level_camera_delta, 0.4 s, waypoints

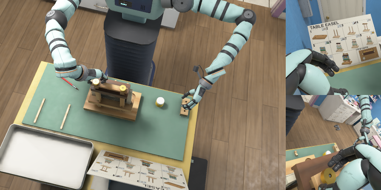R -114 993 494, 0 100 0, 97 0 26, 35, tips 13 16 104, 20 63 105, 5 63 106. L 292 1091 454, -61 79 -6, 6 13 99, 34, tips 12 -16 104, 20 -62 105, 6 -63 105. Base. Camera 1312, 8 91 40, 100 -9 0

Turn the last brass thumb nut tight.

R498500500500500500497t500502500i500498500m500496499 L499499501500500500501t500500500i500501500m500500500
